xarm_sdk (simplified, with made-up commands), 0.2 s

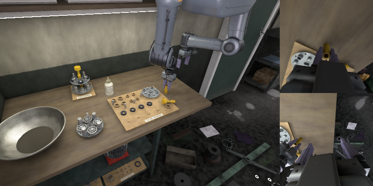R 274 -281 1001, 0 0 -100, 0 -100 0, 94. L 244 -91 877, 0 0 -100, -98 -18 0, 25. Base. Camera -345 695 1519, 60 -53 -60, -63 -77 4
right.set_servo_cartesian([273.6, -281.0, 1001.3, -180.0, 0.0, 0.0])
right.set_gripper_position(850)
left.set_servo_cartesian([244.1, -91.5, 876.6, -180.0, -0.2, -79.8])
left.set_gripper_position(228)
base.move(0.0, 0.0, 0.0)

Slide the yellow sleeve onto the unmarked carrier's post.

left.set_servo_cartesian([244.1, -91.4, 876.6, -180.0, -0.2, -79.7])
left.set_gripper_position(0)
base.move(-0.1, 0.0, 0.0)
